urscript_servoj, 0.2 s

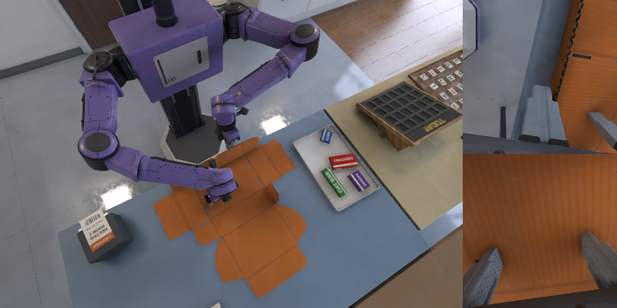R joints 95 26 72 80 -56 -90 80, 563 -108 15, 1 0 -100, 1 100 0, 94. L joints 104 25 75 117 -70 -91 29, 422 16 67, 25 0 -97, 97 -1 25, 0. Torso joints 669. Base. Camera 703 -188 835, -30 23 -93, 53 85 4
servoj([1.6623, 0.4520, 1.2633, 1.3942, -0.9765, -1.5751, 1.3890]) # right
rq_move(0) # right
servoj([1.8226, 0.4348, 1.3007, 2.0386, -1.2283, -1.5811, 0.5061]) # left
rq_move(255) # left
set_torso([0.669])
set_base([0.000, 0.000, 0.0000])

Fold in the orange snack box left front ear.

servoj([1.6405, 0.4478, 1.2579, 1.3822, -0.9896, -1.5582, 1.3755]) # right
servoj([1.8299, 0.6491, 1.2683, 2.2081, -1.2604, -1.5828, 0.4620]) # left
set_torso([0.668])
